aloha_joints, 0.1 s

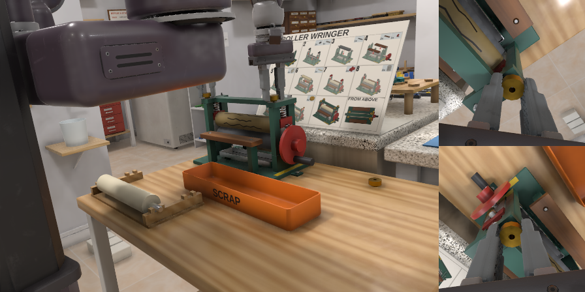R joints -18 30 41 72 0 37 -32, 473 -56 202, -1 0 -100, -77 64 0, 24. L joints 0 40 25 78 0 37 33, 516 191 202, 0 0 -100, -54 84 0, 24. Torso joints 863. Base. Camera -281 -523 324, 73 63 -26, 63 -77 -10
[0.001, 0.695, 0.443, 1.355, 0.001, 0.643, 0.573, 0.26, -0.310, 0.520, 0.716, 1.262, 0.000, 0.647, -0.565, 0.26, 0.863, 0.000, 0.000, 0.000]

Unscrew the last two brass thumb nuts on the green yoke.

[-0.002, 0.697, 0.442, 1.354, 0.002, 0.657, 1.093, 0.00, -0.307, 0.516, 0.716, 1.270, 0.001, 0.635, -1.088, 0.00, 0.863, 0.000, 0.000, 0.000]
